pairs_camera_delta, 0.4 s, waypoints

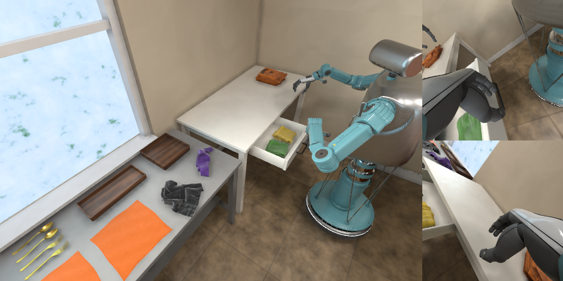R 667 -375 1655, -20 71 68, -96 -28 2, 44, tips 15 18 125, 21 76 125, 4 77 125. L 624 27 1392, -2 85 53, -40 48 -78, 42, tips 15 -18 124, 21 -75 126, 4 -75 125. Base. Camera 1759, -4 -76 -65

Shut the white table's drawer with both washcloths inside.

R: position x=+0 y=+0 z=+0 grip=-1 thumb thumb_x=+0 thumb_y=+0 thumb_z=+0 index index_x=+0 index_y=+0 index_z=+0 middle middle_x=+0 middle_y=+0 middle_z=+0 | L: position x=+13 y=+32 z=+13 rotation rx=+0.0 ry=+0.1 rz=-0.1 grip=-1 thumb thumb_x=+0 thumb_y=+0 thumb_z=+0 index index_x=+0 index_y=+0 index_z=+0 middle middle_x=+0 middle_y=+0 middle_z=+0 | base forward=+0 left=+0 turn_left=+0.0
